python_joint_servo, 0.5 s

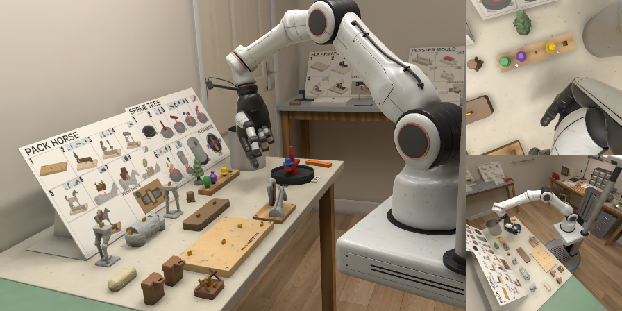R joints 18 44 67 -30 103 -9, 607 -127 940, -63 50 -60, 41 -45 -79, 26, tips 21 33 176, 22 99 178, 9 62 106, -14 57 94, -30 56 84. Torso joints 497. Base. Camera -245 974 1341, 62 -73 -27, -77 -63 -8
arm.servo_j([0.318, 0.765, 1.166, -0.523, 1.804, -0.151])
arm.gripper.move(0.026)
arm.move_thumb(0.021, 0.033, 0.176)
arm.move_index(0.022, 0.099, 0.178)
arm.move_middle(0.009, 0.062, 0.106)
arm.move_ring(-0.014, 0.057, 0.094)
arm.move_little(-0.030, 0.056, 0.084)
torso.move(0.497)
base.move(0.000, 0.000, 0.000)

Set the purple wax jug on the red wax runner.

arm.servo_j([0.241, 0.796, 1.121, -0.671, 1.842, 0.229])
arm.move_thumb(0.022, 0.034, 0.176)
arm.move_index(0.022, 0.098, 0.177)
arm.move_middle(0.009, 0.062, 0.105)
